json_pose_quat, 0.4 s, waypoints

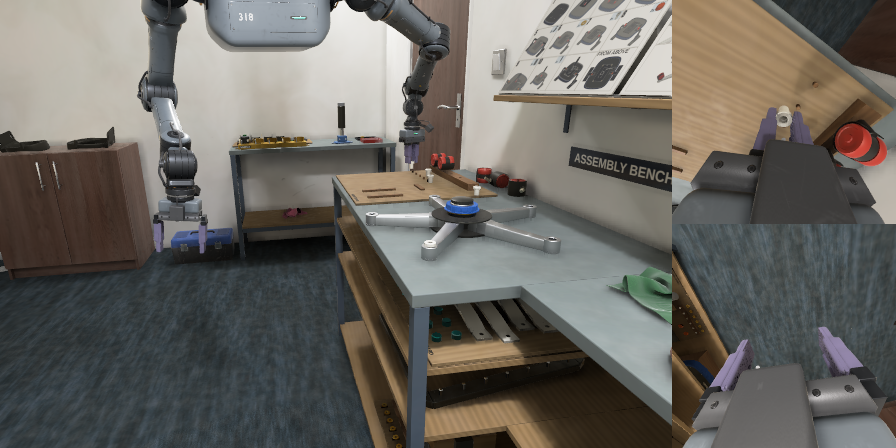R 172 -295 -11, 4 -11 -99, -21 -97 10, 94. L -301 598 72, 1 -1 -100, -18 98 -1, 23. Base. Camera 1268 -227 363, -91 29 -30, 31 95 -3
{"right": {"position": [0.172, -0.295, -0.011], "rotation": [0.055, 0.993, -0.103, 0.024], "gripper": 0.094}, "left": {"position": [-0.301, 0.598, 0.072], "rotation": [0.002, -0.093, 0.996, -0.005], "gripper": 0.023}, "base": [0.000, 0.000, 0.000]}

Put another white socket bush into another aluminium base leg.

{"right": {"position": [0.172, -0.295, -0.010]}, "left": {"position": [-0.184, 0.512, 0.092], "rotation": [0.011, 0.093, 0.995, -0.035], "gripper": 0.000}}
